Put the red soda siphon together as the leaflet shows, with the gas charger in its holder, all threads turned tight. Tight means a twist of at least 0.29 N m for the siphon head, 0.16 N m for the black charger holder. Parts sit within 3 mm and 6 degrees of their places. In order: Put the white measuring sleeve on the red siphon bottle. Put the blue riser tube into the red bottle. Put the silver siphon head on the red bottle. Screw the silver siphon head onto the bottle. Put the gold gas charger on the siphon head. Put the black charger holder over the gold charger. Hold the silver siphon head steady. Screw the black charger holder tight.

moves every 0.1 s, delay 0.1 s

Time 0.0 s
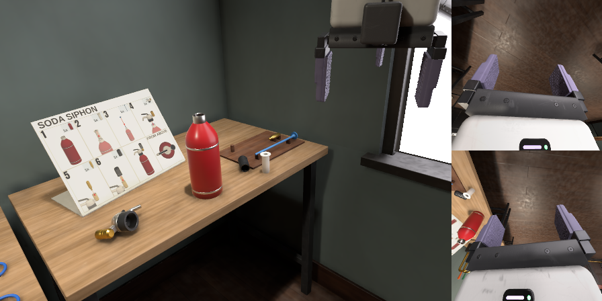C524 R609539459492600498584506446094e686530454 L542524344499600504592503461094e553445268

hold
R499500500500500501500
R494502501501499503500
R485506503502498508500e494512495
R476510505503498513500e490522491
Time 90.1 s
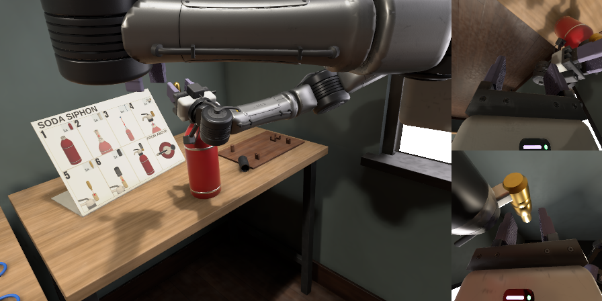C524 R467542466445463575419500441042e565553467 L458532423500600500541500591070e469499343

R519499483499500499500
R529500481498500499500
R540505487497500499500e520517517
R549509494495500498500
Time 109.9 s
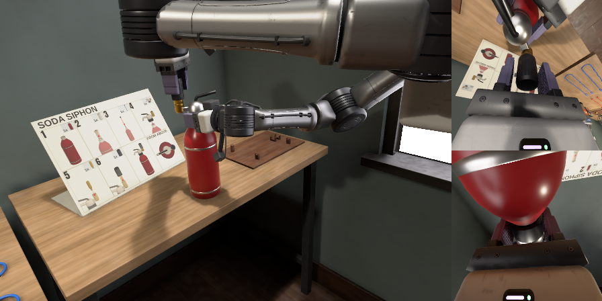C524 R475565472433513573426500433052e579568472 L466545467499600500478500403043e475500386

L500500500500446500500
L500500500500446500500
L500500500500446500500e501498501
L500500500500448500500
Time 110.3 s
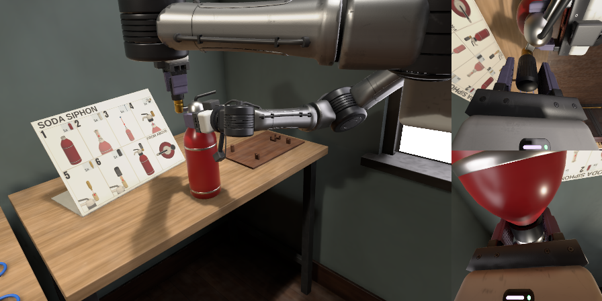C524 R475565472433513573426500433052e579568472 L466546467499600500556500417043e475501386

L500500499500455500500
L500499500500465500483
L500500500500479500500
L500500500500490500500
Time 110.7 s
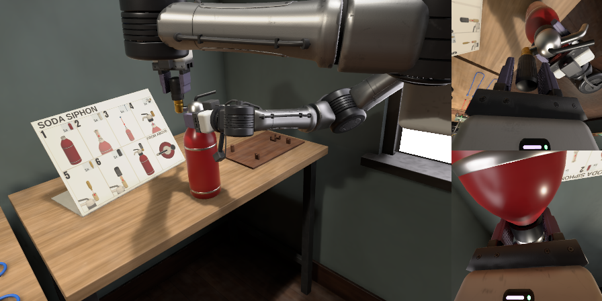C524 R475565472433513573426500433052e579569472 L466546467500600499596500470043e475500386

hold
hold
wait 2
L500500500500500500490
L500500500500502500500
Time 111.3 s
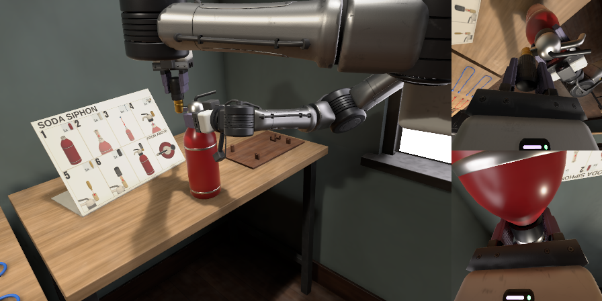C524 R475565472433513573426500433052e579569472 L466546467500600499598500479033e475501386

L500500500500513500500
L499500500500526500500
L499500500500539500500
L499500500500548500500e500499499
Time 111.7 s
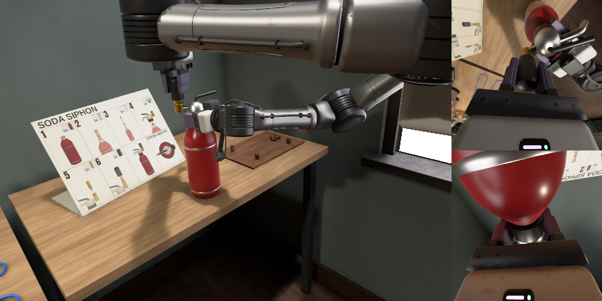C524 R475565472433514573426500433052e579569472 L466546467500600499588500453033e475501386

L500500500500553500500
L500500500500554500500
L500500500500554500500
L499500500500554500500e500499499
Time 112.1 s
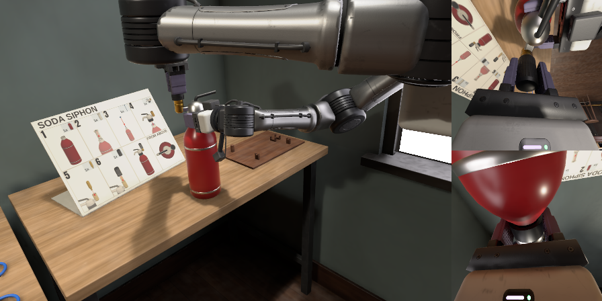C524 R475565472434513573426500433052e579569472 L466546467499600500528500404033e475502386

L499500500500554500500
L499500500500554500500
L500500501500554500500
L500500501500554500500e500498500
